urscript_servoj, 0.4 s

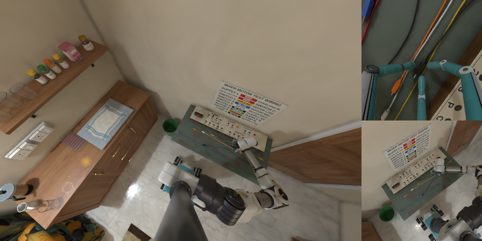R joints 37 54 -66 100 53 -70 47, 518 -331 784, 10 2 -100, 99 -4 10, 27, tips 0 -22 199, 17 10 200, -17 10 200. Torso joints 488. Base. Camera 30 18 1991, 37 20 -91, 46 -89 -1
servoj([0.6371, 0.9488, -1.1568, 1.7421, 0.9286, -1.2130, 0.8255])
rq_move(215)
set_thumb([0.000, -0.022, 0.199])
set_index([0.017, 0.010, 0.200])
set_middle([-0.017, 0.010, 0.200])
set_torso([0.488])
set_base([0.000, 0.000, 0.0000])

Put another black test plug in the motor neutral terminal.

servoj([0.6559, 0.9743, -1.1377, 1.7940, 0.9524, -1.2566, 0.8348])
rq_move(216)
set_thumb([0.000, -0.020, 0.199])
set_base([0.000, 0.000, -0.0001])
